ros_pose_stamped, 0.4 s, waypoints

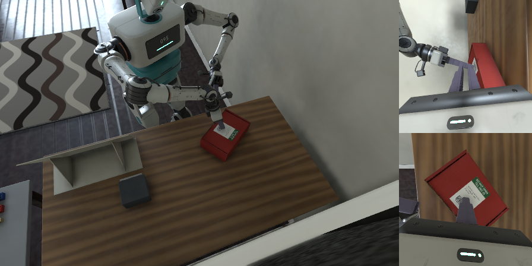R 543 11 98, 28 21 -94, 78 -62 10, 0. L 437 70 142, 67 -72 -15, -23 -1 -97, 13. Base. Camera 867 -545 1042, -34 40 -85, 72 69 3
right_pose: {position: {x: 0.5434, y: 0.0107, z: 0.0977}, orientation: {x: -0.883, y: -0.435, z: -0.174, w: 0.032}}
right_gripper: {position: 0.0000}
left_pose: {position: {x: 0.4367, y: 0.0698, z: 0.1416}, orientation: {x: -0.337, y: 0.681, z: -0.624, w: 0.185}}
left_gripper: {position: 0.0132}
base: {forward: 0.0000, left: 0.0000, turn_left: 0.000}

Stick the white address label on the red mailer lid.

right_pose: {position: {x: 0.5431, y: 0.0107, z: 0.0898}, orientation: {x: -0.881, y: -0.439, z: -0.173, w: 0.033}}
left_pose: {position: {x: 0.4374, y: 0.0697, z: 0.1416}, orientation: {x: -0.342, y: 0.680, z: -0.621, w: 0.188}}
